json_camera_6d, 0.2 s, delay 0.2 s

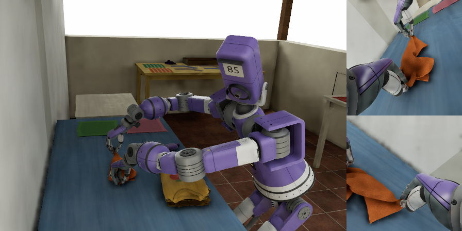R -295 178 1585, -5 94 33, -96 5 -27, 0, tips 15 42 123, 20 57 126, 4 55 125, -13 50 122. L -231 295 1399, -8 93 35, 77 28 -57, 0, tips 15 -42 123, 20 -58 125, 4 -56 124, -13 -53 122. Base. Camera 1560, 5 -94 -32
{"right": {"position": [-0.295, 0.178, 1.585], "rotation": [0.272, 0.326, -0.906, -0.961, 0.046, -0.272], "gripper": 0.000, "thumb": [0.015, 0.042, 0.123], "index": [0.020, 0.057, 0.126], "middle": [0.004, 0.055, 0.125], "ring": [-0.013, 0.050, 0.122]}, "left": {"position": [-0.231, 0.295, 1.399], "rotation": [0.630, -0.224, 0.743, 0.772, 0.284, -0.569], "gripper": 0.000, "thumb": [0.015, -0.042, 0.123], "index": [0.020, -0.058, 0.125], "middle": [0.004, -0.056, 0.124], "ring": [-0.013, -0.053, 0.122]}, "base": [0.000, 0.000, 0.000]}

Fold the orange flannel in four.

{"right": {"position": [-0.296, 0.179, 1.585], "rotation": [0.272, 0.326, -0.905, -0.961, 0.047, -0.272], "gripper": 0.032, "thumb": [0.015, 0.022, 0.124], "index": [0.021, 0.071, 0.125], "middle": [0.004, 0.071, 0.126], "ring": [-0.013, 0.069, 0.122]}, "left": {"position": [-0.231, 0.289, 1.393], "rotation": [0.630, -0.229, 0.742, 0.775, 0.254, -0.579], "gripper": 0.000, "thumb": [0.018, -0.062, 0.114], "index": [0.021, -0.045, 0.120], "middle": [0.004, -0.052, 0.122], "ring": [-0.013, -0.053, 0.122]}, "base": [0.000, 0.000, 0.000]}
